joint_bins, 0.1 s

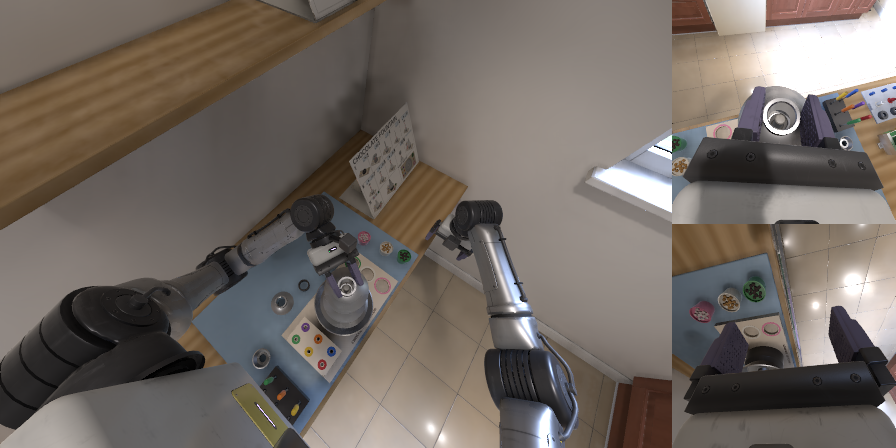R joints 58 5 -58 57 49 -93 41, 628 -45 1030, 0 0 -100, 0 -100 0, 94. L joints 12 26 -17 130 96 -95 131, 310 94 1170, -32 -83 -45, -93 37 0, 41. Torso joints 612. Base. Camera 209 41 1662, 36 30 -88, 64 -77 0

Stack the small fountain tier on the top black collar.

128 128 128 128 128 128 128 255 124 128 127 125 125 129 122 86 128 128 128 128
